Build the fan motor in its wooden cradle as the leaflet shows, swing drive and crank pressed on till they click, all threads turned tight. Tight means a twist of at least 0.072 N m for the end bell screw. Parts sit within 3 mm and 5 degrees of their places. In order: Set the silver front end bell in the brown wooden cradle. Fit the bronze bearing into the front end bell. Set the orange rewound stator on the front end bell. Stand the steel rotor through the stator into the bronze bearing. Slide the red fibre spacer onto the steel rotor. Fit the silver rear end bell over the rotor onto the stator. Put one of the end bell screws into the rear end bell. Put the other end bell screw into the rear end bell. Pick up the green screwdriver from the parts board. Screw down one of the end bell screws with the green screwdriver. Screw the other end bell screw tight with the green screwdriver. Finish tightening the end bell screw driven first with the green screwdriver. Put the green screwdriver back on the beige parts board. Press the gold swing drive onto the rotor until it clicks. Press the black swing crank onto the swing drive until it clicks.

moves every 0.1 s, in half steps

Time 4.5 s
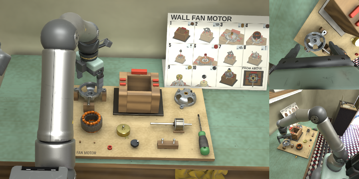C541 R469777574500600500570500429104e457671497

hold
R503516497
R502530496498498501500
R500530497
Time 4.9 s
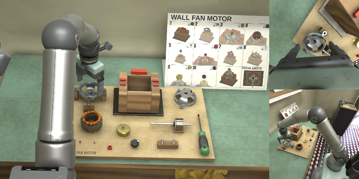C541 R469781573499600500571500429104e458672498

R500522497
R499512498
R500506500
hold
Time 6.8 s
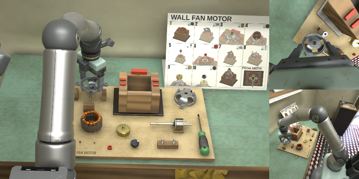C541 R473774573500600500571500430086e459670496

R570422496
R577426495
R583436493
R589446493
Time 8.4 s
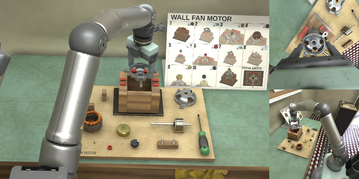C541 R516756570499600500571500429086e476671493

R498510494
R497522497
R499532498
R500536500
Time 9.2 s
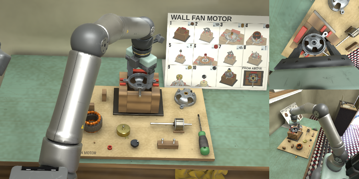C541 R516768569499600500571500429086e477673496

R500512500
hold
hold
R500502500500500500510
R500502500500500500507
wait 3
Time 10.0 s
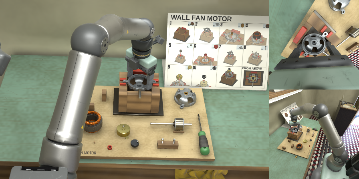C541 R516769569500600500571500429086e477674496

hold
hold
hold
R500476500
R496456498499496498460
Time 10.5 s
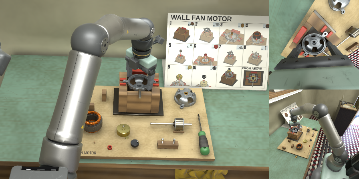C541 R516767569499600500571500429093e477673496

R477460488496480493460
R458476481496466485460
R445492475495458481483
R444504474490452479500
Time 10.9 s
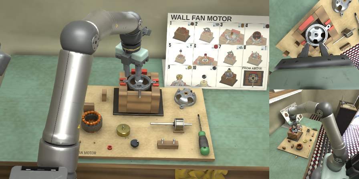C541 R508761565509600498584491447036e470667490

R443510472488452479500
R443512472486454480500
R443514472483454480500
R441518474483454480500
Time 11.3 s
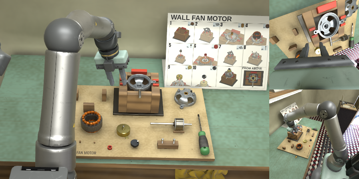C541 R495764559527596494595473483036e461663486

R441520474482454481500
R443524472479454481500
R441526474476456481500
R440526472475458482500
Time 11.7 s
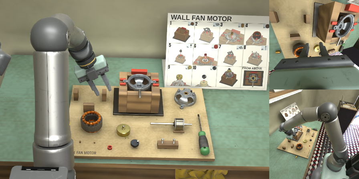C541 R482769553543590492589459521036e452663485

R440526472473460483500
R443526472470460483500
R443524472469460482500
R441524474467462483500
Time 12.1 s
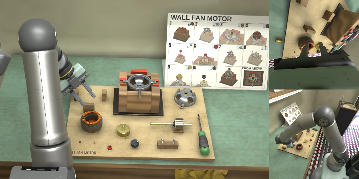C541 R471774548556582489574457552036e444666488

R440526472466464484500
R441526474464464486500
R441524474463466484500
R441524474462468485500
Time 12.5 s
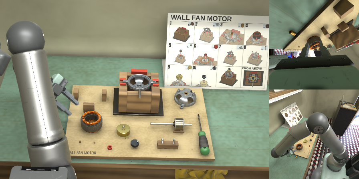C541 R457779542569571486550467580036e434671493

R440524472460468487500
R441524474462470485500
R448526478466476487500
R459528482471482490500
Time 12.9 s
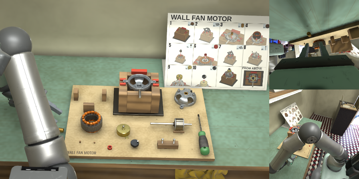C541 R443786536581557484524493597036e424680498

R477522488482490494500
R491516495493496498500
R499510498
R500504500500500500500
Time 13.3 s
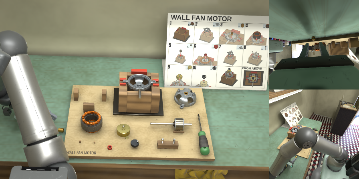C541 R440789534583553484519500598036e421684501

R500500500
hold
hold
R503504497
R509510495500498500500
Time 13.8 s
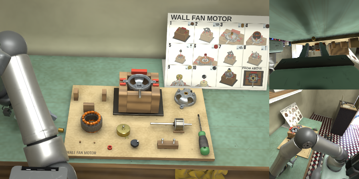C541 R440790534583553484519500598036e421684501

R519520495
R525526495
R523524496
R516516497
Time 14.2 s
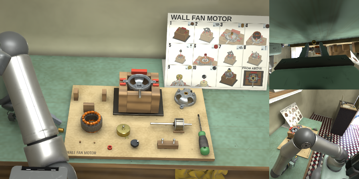C541 R444794533583553484518500598036e421686503

R509508498
R504504499
hold
hold
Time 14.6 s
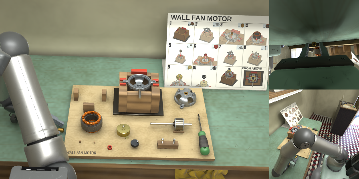C541 R446796532583553484518500598036e422687503

R498500501500500500464
hold
hold
hold
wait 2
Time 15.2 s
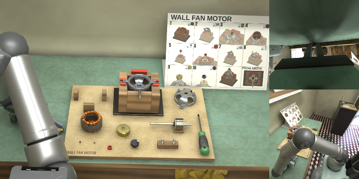C541 R446796533583553484518500598014e422687503

R502478499
R503456497501500504500
R509458492502500514500
R517472489502500524500
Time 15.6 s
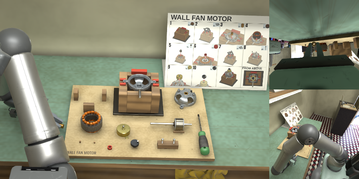C541 R447789532581557485518500598014e426680499

R521486488503500531500
R521496485503500534500
R521500485503500534500
R520500486503500534500
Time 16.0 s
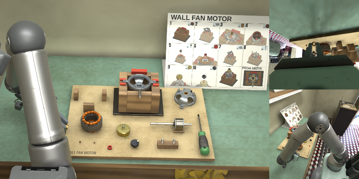C541 R451787529564576487517503598014e438669491

R520500486503500534500
R521500485503500534500
R521498485504500536500
R518498485504498536500
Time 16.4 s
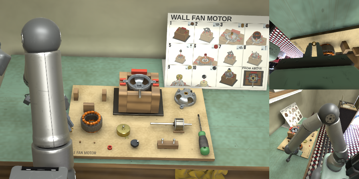C541 R456787525541590489516505599014e449661482

R518498485504498533500
R520498486504500533500
R520496486503500534500
R520496486506498535500
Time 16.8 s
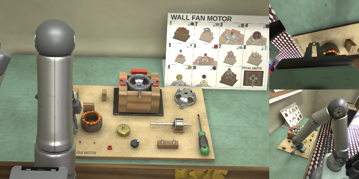C541 R460787522517598492514506599014e459657473

R517496486506498535500
R518494485506498535500
R520494486506498535500
R520496486504498533500
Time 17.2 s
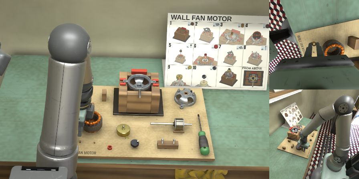C541 R464786519491600497512504599014e469655466

R518498487504498533500
R520498486506498535500
R520500486507498536500
R518500487507498533500
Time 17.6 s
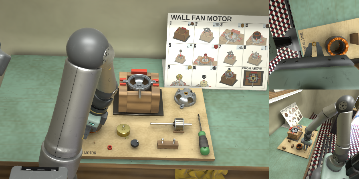C541 R469785516465594501510503599014e480656464

R517502489506498529500
R514506488505500525500
R509508492504500517500
R505508496502500509500
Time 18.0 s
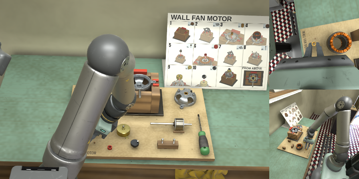C541 R472786514448585504509500600014e491660464

R502506499
hold
hold
R500510500
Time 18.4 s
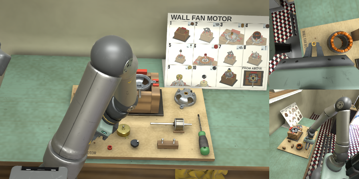C541 R472787513447585505509500600014e492660464

R500518500
R500520500
R500518500
R500512500
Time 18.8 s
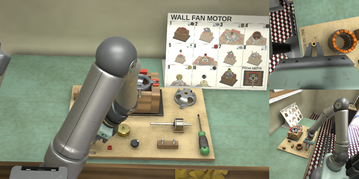C541 R472791514447585504509500600014e496663466

R500508500
hold
hold
R500504500500500500515
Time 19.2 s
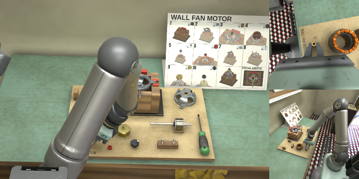C541 R472792514447585505509500600014e496663467

hold
hold
hold
R500498500498500491500
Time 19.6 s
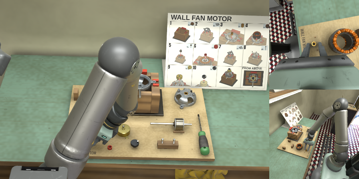C541 R472792514447585505509500600029e497664467

R499498498496500477500
R496496498499498467500
R497496500499498464500
R498498501496500464500
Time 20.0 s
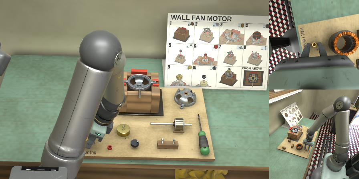C541 R471792513466594503508500600029e484658467

R498500501496500464500
R497500500498500463500
R497500500498500463500
R498500501497500471500
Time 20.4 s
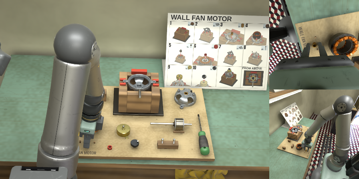C541 R471792513490600501508500600029e469655467

hold
hold
hold
R497500500
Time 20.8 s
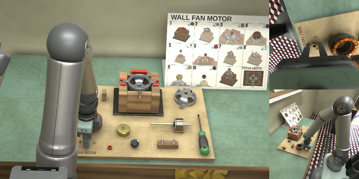C541 R471792513499600500508500600029e467655468

R499500498500500500471
R500500500
hold
hold
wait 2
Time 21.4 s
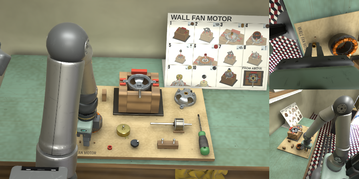C541 R471792513499600500508500600014e466655468

R501476502500502500500
R504452505500504500500
R517444520502516499500
R529452538500528500500
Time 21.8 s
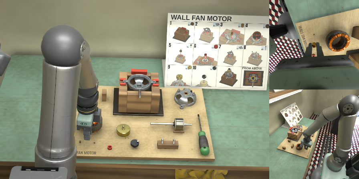C541 R472785514500600500511500599014e465653461

R535460544500532500500
R537468544500534500500
R539472546500534500500
R537474547500534500500
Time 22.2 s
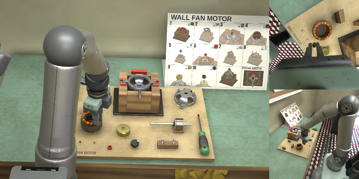C541 R481775525499600500539500592014e466653463

R536474546500534500500
R536472546500536500500
R536474546500536500500
R536474546500534500500
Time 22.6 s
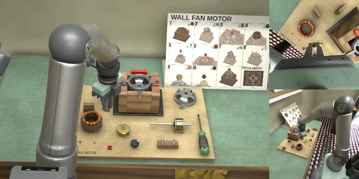C541 R488770534499600500560501580014e468655467

R537474544500534500500
R539474546500534500500
R537474547502534499500
R536476546502534499500
